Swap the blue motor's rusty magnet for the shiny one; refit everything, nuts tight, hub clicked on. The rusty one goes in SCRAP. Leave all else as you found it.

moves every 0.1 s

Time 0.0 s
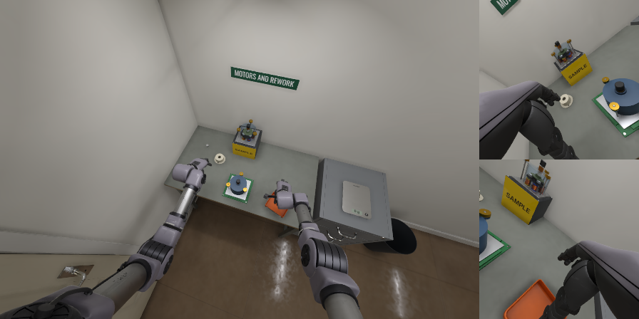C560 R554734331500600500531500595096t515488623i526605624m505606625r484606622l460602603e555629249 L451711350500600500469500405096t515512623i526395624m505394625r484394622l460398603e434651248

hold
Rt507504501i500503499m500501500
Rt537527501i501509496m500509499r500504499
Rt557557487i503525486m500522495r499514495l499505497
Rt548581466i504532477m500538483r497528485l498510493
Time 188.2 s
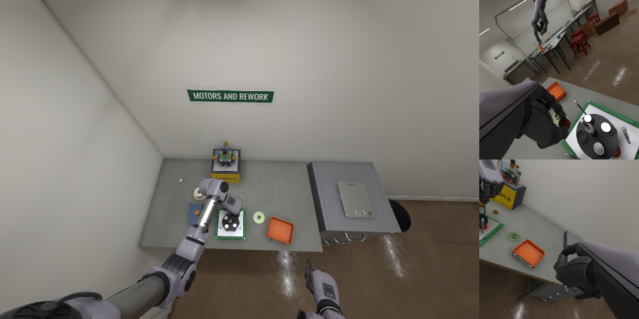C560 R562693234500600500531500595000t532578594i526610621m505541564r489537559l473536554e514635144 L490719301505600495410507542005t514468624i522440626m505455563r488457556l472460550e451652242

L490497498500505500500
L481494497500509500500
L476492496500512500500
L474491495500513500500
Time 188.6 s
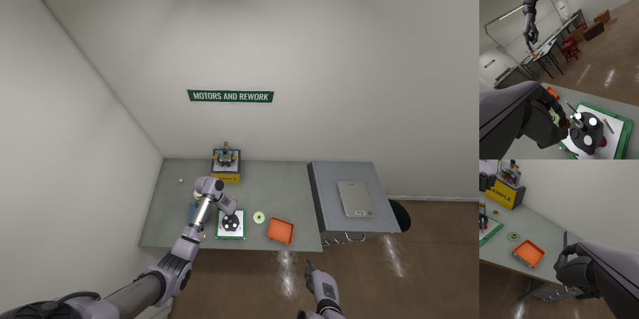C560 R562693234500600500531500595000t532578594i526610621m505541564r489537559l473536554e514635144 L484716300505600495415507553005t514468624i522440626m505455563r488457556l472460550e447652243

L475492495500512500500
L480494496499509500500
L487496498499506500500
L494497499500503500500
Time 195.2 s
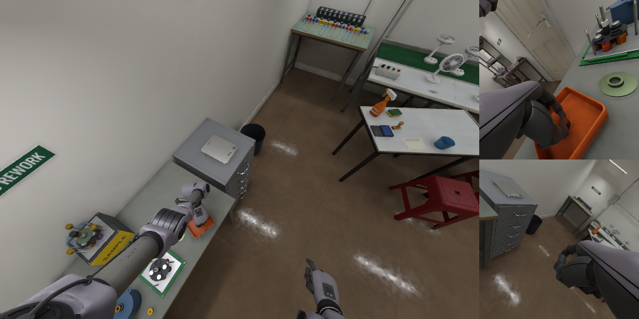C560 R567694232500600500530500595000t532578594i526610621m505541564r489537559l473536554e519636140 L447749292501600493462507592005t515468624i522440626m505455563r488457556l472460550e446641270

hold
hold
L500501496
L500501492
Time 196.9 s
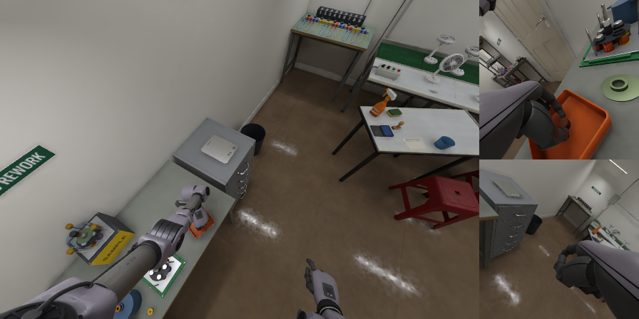C560 R567694232500600500530500595000t532578594i526610621m505541564r489537559l473536554e519636140 L447750289501600493462507592010t514472624i522438626m505455563r488457556l472460550e445645262

Li501493500m500501507r500501505l500501504
Lt500502500i500496500m500502507r500501505l500501504
Lm500500506r500501505l500501505
Li500501500m500500504r500501505l500501504
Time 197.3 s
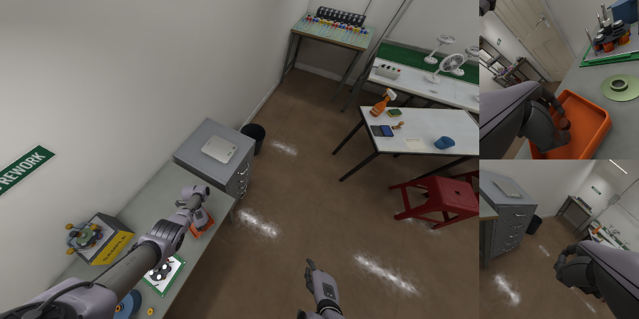C560 R567694232500600500530500595000t532578594i526610621m505541564r489537559l473536554e519636140 L447750289501600493462507592016t515476624i522431626m505457571r488459562l473461556e445645262

Lm500499503r500501504l500501504
Lm500500502
L500499500
L500493500
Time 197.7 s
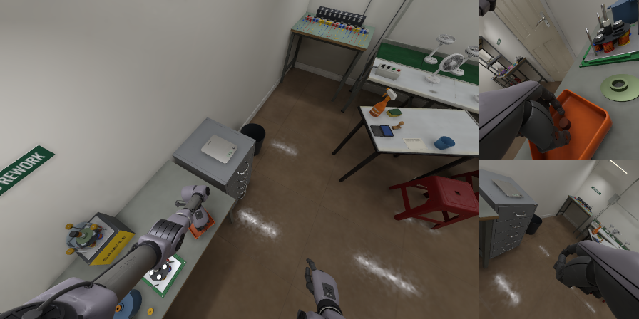C560 R567694232500600500530500595000t532578594i526610621m505541564r489537559l473536554e519636140 L447749289501600493462507592016t515475624i522432626m505457574r489460566l473462560e444645262

L500486500
L499478499
L499471499500497500500
L499468499501484500500
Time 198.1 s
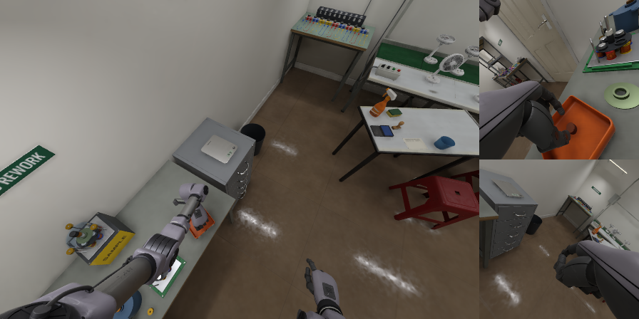C560 R567694232500600500530500595000t532578594i526610621m505541564r489537559l473536554e519636140 L447741289501600493461506592016t515475624i522432626m505457574r489460566l473462560e439651250

L497469497501470500500
L494471493501460500500
L492474489501456500500
L491481484500457499500
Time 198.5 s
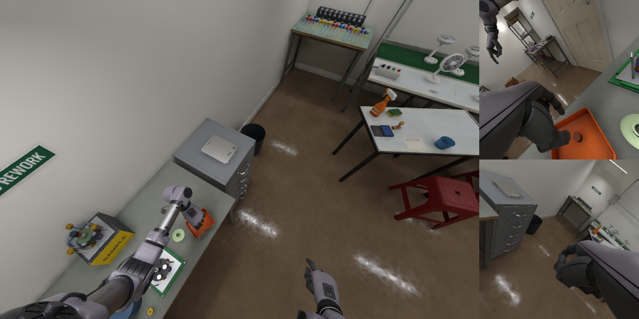C560 R567694232500600500530500595000t532578594i526610621m505541564r489537559l473536554e520636140 L445729286502600496422504562016t515475624i522432626m505457574r489460566l473462560e421653233

L490487483500461499500
L492494485500471499500
L495497489500481499500
L497499495500491499500
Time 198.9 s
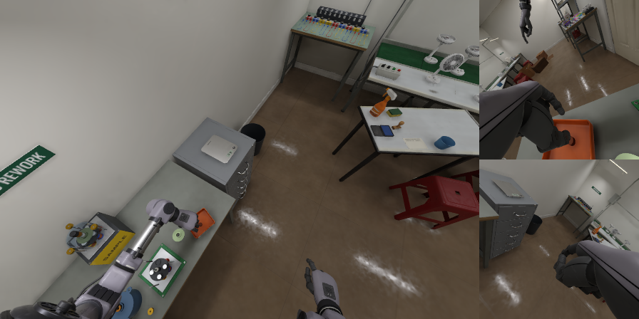C560 R567694232500600500530500595000t532578594i526610621m505541564r489537559l473536554e520636140 L443726281503600497404504527016t515475624i522432626m505457574r489460566l473462560e405648218

hold
hold
hold
hold
Lt500504501i500494501m500500504
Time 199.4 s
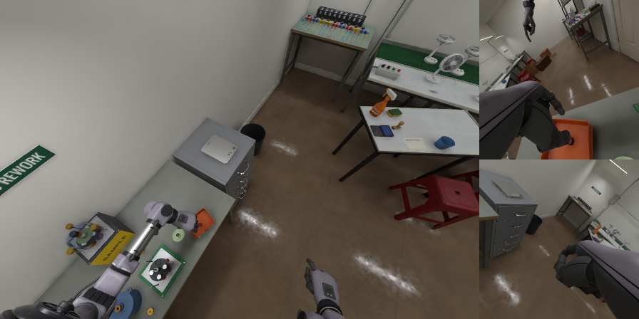C560 R567694232500600500530500595000t532578594i526610621m505541564r489537559l473536554e519636140 L442725280504600498403505522016t515475624i522432626m505457574r489460566l473462560e404648217

Lt500515502i502482502m500496522
Lt500527501i503471500m500473543
Lt500530498i503472498m500448544
Lt500522497i502481497m500445526
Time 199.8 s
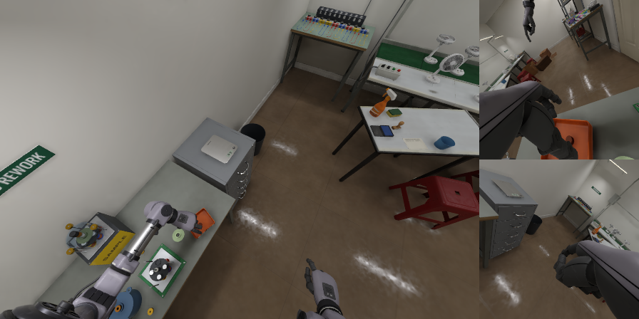C560 R567694232500600500530500595000t532578594i526610621m505541564r489537559l473536554e519636140 L442725280504600498403505522081t515505625i525399626m505419624r489460566l473462560e404648217

Lm500466506
Lm500484499
hold
hold
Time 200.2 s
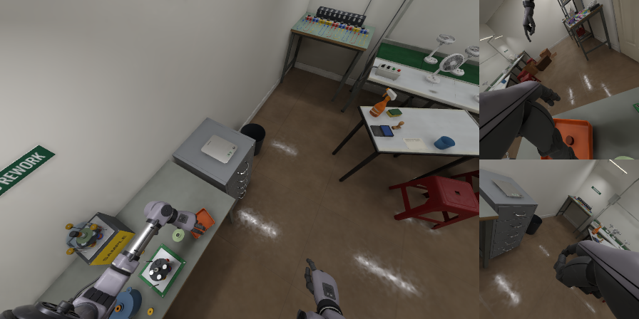C560 R567694232500600500530500595000t532578594i526610621m505541564r489537559l473536554e519636140 L442725280504600498403505522096t515512623i526394624m505394625r489460566l473462560e404648217

B501502505
B502504513
B504508524
B506511534
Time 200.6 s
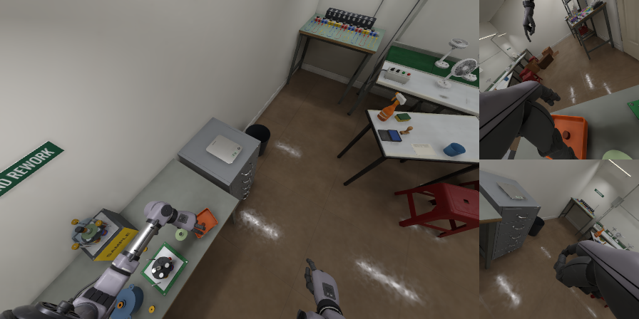C560 R563693232500600500530500595000t532578594i526610621m505541564r489537559l473536554e515635140 L438725281504600498403505522096t515512623i526394624m505394625r489460566l473462560e401647219

B508514542
B509517551
B510519558
B511522566
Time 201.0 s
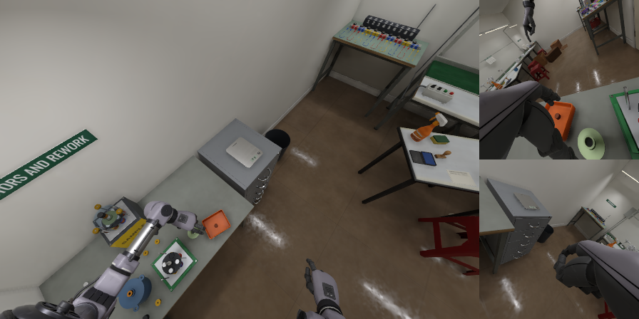C560 R561692234500600500530500595000t532578594i526610621m505541564r489537559l473536554e513634141 L436724282504600498403505522096t515512623i526394624m505394625r489460566l473462560e399646221

B512524573
B512526577
B513526580
B513527582
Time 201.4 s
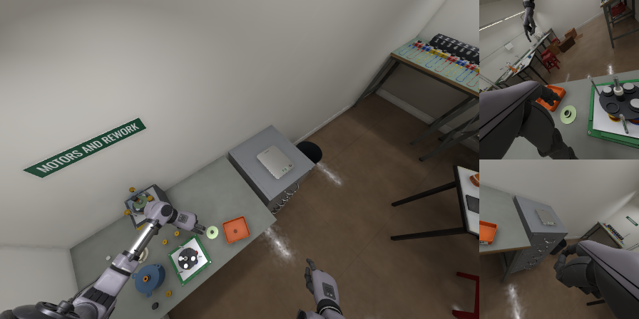C560 R566694235500600500527500596000t532578594i526610621m505541564r489537559l473536554e520637141 L439726280504600498402505519096t515512623i526394624m505394625r489460566l473462560e405648218

B514529586
B513528584
B513528583
B513527583
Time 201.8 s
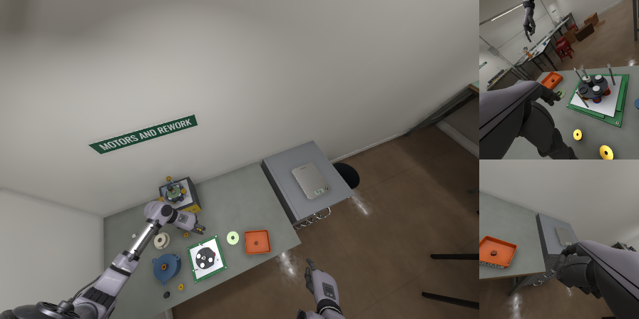C560 R562693236500600500529500596000t532578594i526610621m505541564r489537559l473536554e515635142 L436725282504600498402505520096t515512623i526394624m505394625r489460566l473462560e401647220

B513526579
B512525576
B512524570
B510521563
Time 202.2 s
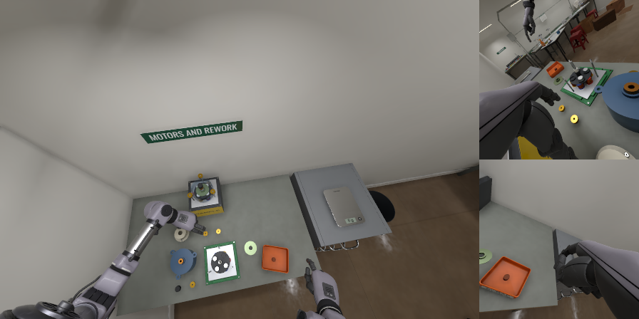C560 R565694236500600500529500596000t532578594i526610621m505541564r489537559l473536554e518637143 L439726283504600498402505521096t515512623i526394624m505394625r489460566l473462560e403648220

B509518555
B508515547
B507513539
B505510530
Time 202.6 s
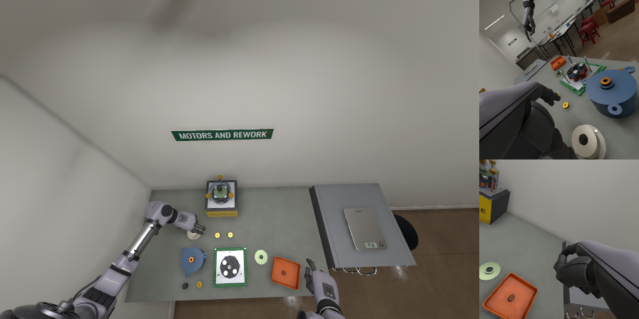C560 R561692232500600500531500595000t532578594i526610621m505541564r489537559l473536554e513635141 L436724281504600498403505523096t515512623i526394624m505394625r489460566l473462560e397646218

B503506520
B502503511
hold
hold
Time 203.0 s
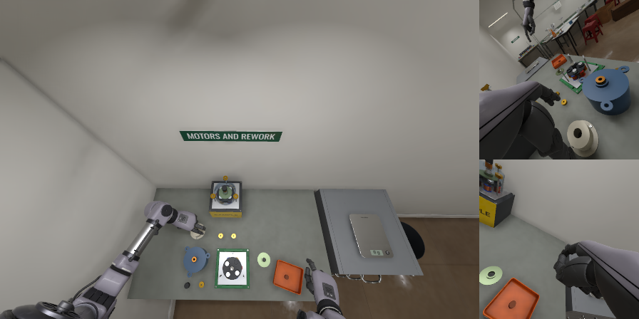C560 R565692233500600500530500595000t532578594i526610621m505541564r489537559l473536554e517634141 L440723281504600498403505522096t515512623i526394624m505394625r489460566l473462560e402645218

hold
hold
hold
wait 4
L495502503500494500500t500494501i500504501m500502500
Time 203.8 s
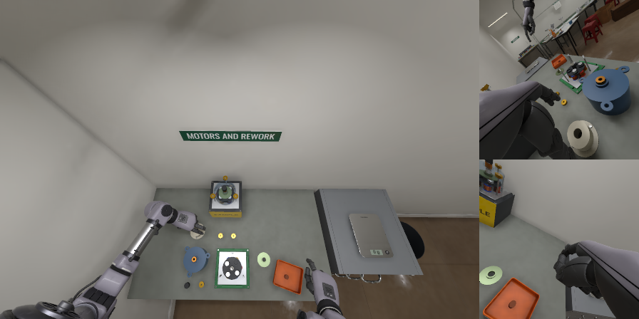C560 R565692232500600500530500595000t532578594i526610621m505541564r489537559l473536554e517634141 L440723282504600498402505522096t515512623i526395624m505394625r489460566l473462560e402646218

L489505507500486500500t500491501i499508501m500505500
L481509512500476501500t500489501i499510501m500508500
L475512516501467501500t500489500i499510500m500510500
L468515520501458501500t500489500i499509500m500511500
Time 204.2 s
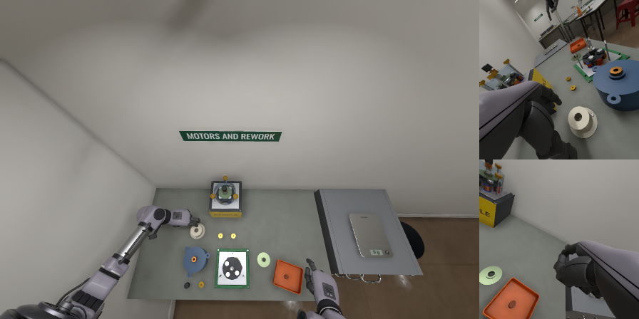C560 R565692232500600500530500595000t532578594i526610621m505541564r489537559l473536554e517634141 L432727287504600499401503484077t515498624i525408626m505404625r489460566l473462560e396642217

L464517523500453502500t500489500i499510500m500511500
L462519525500450502500t500489500i499510500m500510500
L464518525501451502500t500489500i499511500m500510500
L467516522501455502500t500489500i499510500m500511500
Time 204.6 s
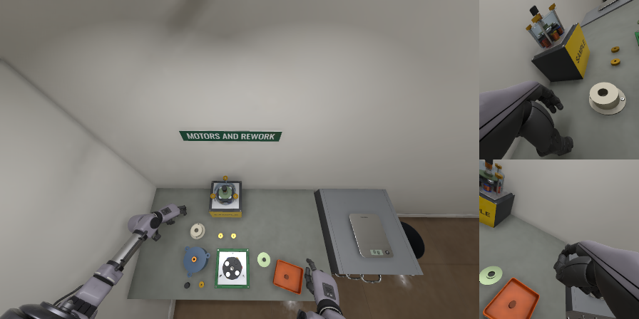C560 R565692232500600500530500595000t532578594i526610621m505541564r489537559l473536554e517634141 L418734296502600500429501430053t515486624i524419626m505416625r489460566l473462560e393641214

L473513519501463501500t500490500i499510500m500511500
L481509514501473501500t500493500i500505500m500511500
L487506510500482501500t500498500i500505500m500505500
L494504504500491501500t500498500m500504500
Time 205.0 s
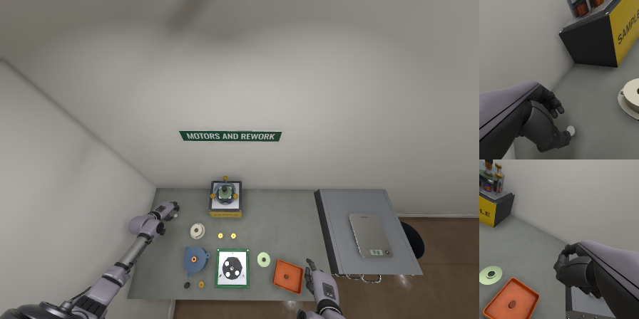C560 R565692232500600500530500595000t532578594i526610621m505541564r489537559l473536554e517634141 L409738302501600500464500407032t515476624i523429626m505429625r489460566l473462560e398643214

Lt501496499i500504499m500502499l500500499
Lt501500500i500501500m500501500l500501500
Lt500498500i500502500m500501500l500501500
Lt500491498i500505499m500504499r500500498l500500499
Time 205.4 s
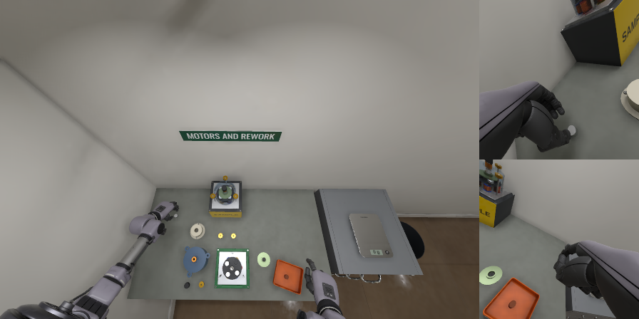C560 R565692232500600500530500595000t532578594i526610621m505541564r489537559l473536554e517634141 L408738302500600500465500406027t515474624i522432625m505431625r489460566l473463559e399644214

Lt500499500i500501500m500501500r500500501l500499500
Lt500503501i500498501r500500501
Li500497500l500500501
L500501500i500498500
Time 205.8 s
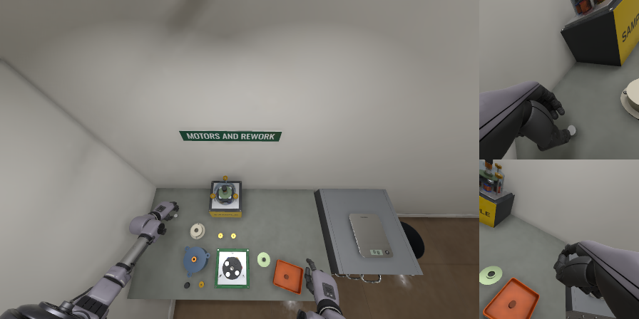C560 R565692232500600500530500595000t532578594i526610621m505541564r489537559l473536554e517634141 L408739302500600500465500406027t515474625i522432625m505432625r489460566l473462560e399644214

L500506499
L500513498
L500519498
L500521499500499501500
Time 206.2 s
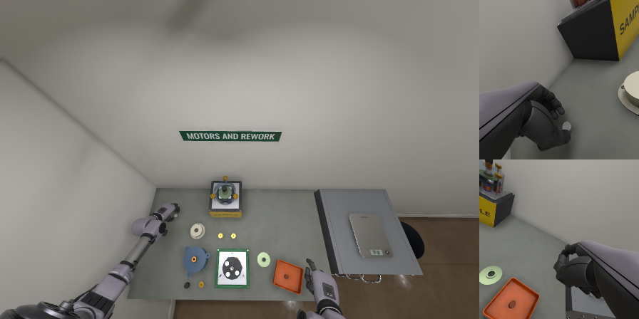C560 R565692232500600500530500595000t532578594i526610621m505541564r489537559l473536554e517634141 L408744301500600500465500406028t515475625i522431625m505431625r489460566l473463560e401645216

L500518500
L501513500
L499506500
hold
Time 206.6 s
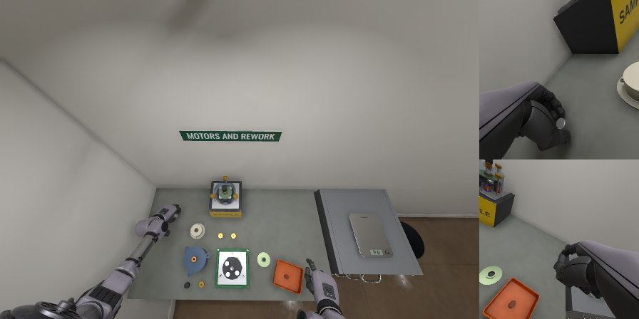C560 R565692232500600500530500595000t532578594i526610621m505541564r489537559l473536554e517634141 L408749301500600500466500406028t515475625i522431625m505431625r489460566l473463560e405647219

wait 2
L500500500t500495500i500504500m500503501
Lt500494500i500505500m500504501
Lt500494500i499505500m500505500
Lt500495500i499505500m500506500
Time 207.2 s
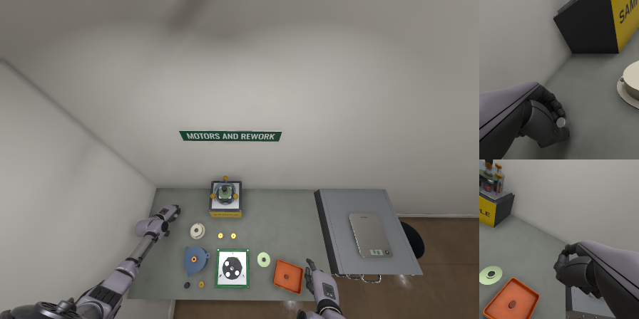C560 R565692232500600500530500595000t532578594i526610621m505541564r489537559l473536554e517634141 L408749301500600500466500406019t515469625i522436625m505435626r489460566l473463560e405647219

Lt500495500i499506500m500506500
Lt500499500i499506500m500506500
Lt500496498i500502499m500502498
Lt501490497i500502499m500503498r500500498l500500498
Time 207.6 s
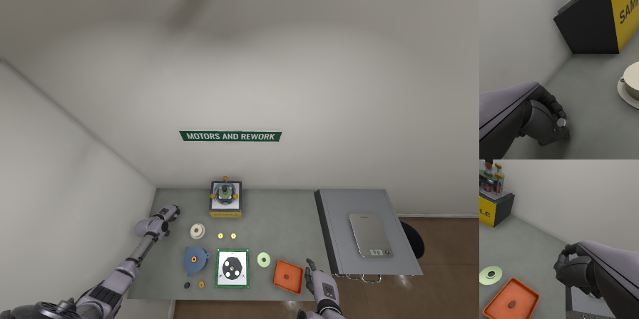C560 R565692233500600500530500595000t532578594i526610621m505541564r489537559l473536554e517634141 L408749301500600500466500406014t515469625i522440626m505440626r489460566l473463560e405647219

Lt501485495i500503498m500504497r500500497
Lt501487496i500505498r500500497l500500497
Li499507498m500506498r500500497
Lt501489497r500500497l500500498
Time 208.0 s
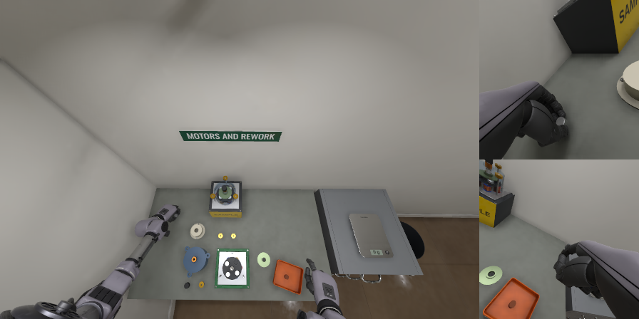C560 R565692232500600500530500595000t532578594i526610621m505541564r489537559l473536554e517634141 L408749301500600500466500406013t515466624i522438625m505438625r489460562l473463557e405647219

Lr500500497l500500498
hold
L500496500m500506497r500499497l500500498
L500490500
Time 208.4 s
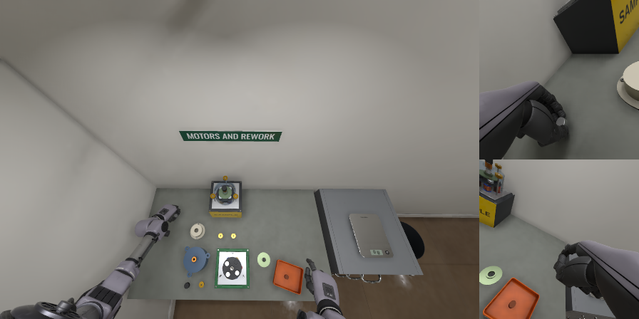C560 R565692233500600500530500595000t532578594i526610621m505541564r489537559l473536554e517634141 L408748301500600500466500406013t515467624i522439626m505439626r488459559l473463554e405647219

L500483500r500499498l500499498
L500476500
L500474500r500499498l500499498
L500480500
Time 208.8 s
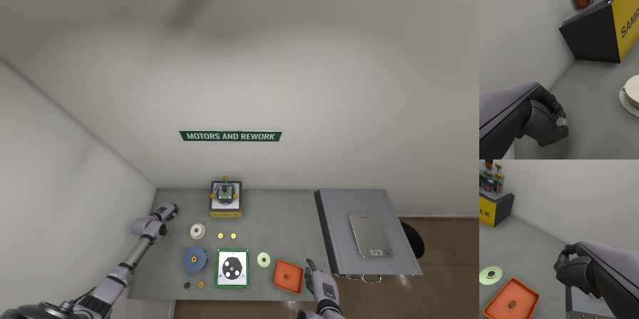C560 R565692232500600500530500595000t532578594i526610621m505541564r489537559l473536554e517634141 L408740301499600500466500406013t515467624i522439626m505439625r488458557l473462552e400644213

L500488500
L500495500r500499500l500499499
hold
hold
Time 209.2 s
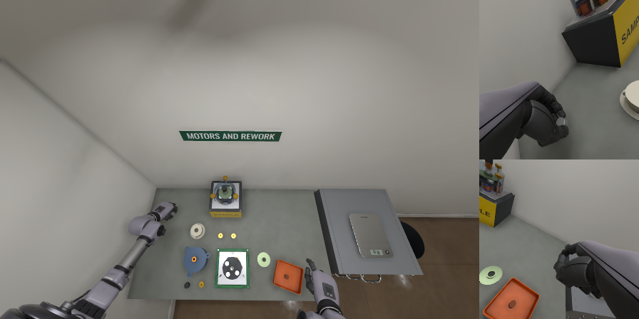C560 R565692232500600500530500595000t532578594i526610621m505541564r489537559l473536554e517634141 L408737301500600500466500406013t515467624i522439626m505439625r488457556l472460551e398643212

L505496495500503500500
L510491489500506500500
L517485479500509500500
L523481471500512500500
